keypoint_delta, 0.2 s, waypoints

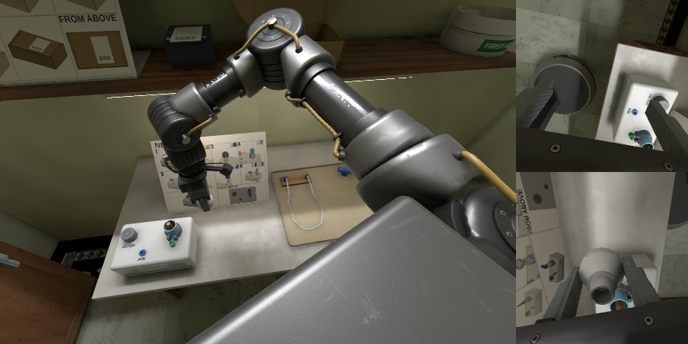R -161 520 324, 1 100 0, 31 0 -95, 48. L -493 427 56, 0 100 0, -10 0 99, 110. Base. Head -31 50. Camera 749, 0 77 64, 100 0 0

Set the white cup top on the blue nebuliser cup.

R423526471483500484509501515 L500500500499501499499501499 B500500500
